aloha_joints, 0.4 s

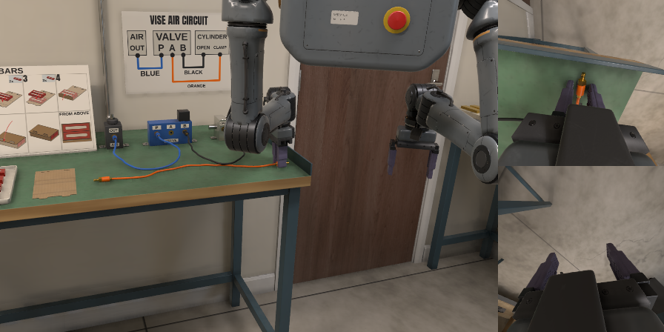R joints -29 9 -15 132 2 -101 15, 245 -186 79, 0 0 -100, 0 -100 0, 94. L joints -5 0 -12 101 27 -94 -77, 402 189 14, 3 -6 -100, -88 -48 0, 29. Torso joints 592. Base. Camera -1046 55 545, 92 15 -35, 17 -98 4
[-0.088, -0.004, -0.202, 1.768, 0.464, -1.647, -1.336, 0.31, -0.515, 0.161, -0.261, 2.304, 0.036, -1.767, 0.270, 1.00, 0.592, 0.000, 0.000, 0.000]

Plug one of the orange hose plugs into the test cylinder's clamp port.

[-0.088, -0.004, -0.202, 1.768, 0.464, -1.648, -1.336, 0.00, -0.515, 0.160, -0.261, 2.304, 0.036, -1.767, 0.270, 1.00, 0.592, 0.000, 0.000, 0.000]
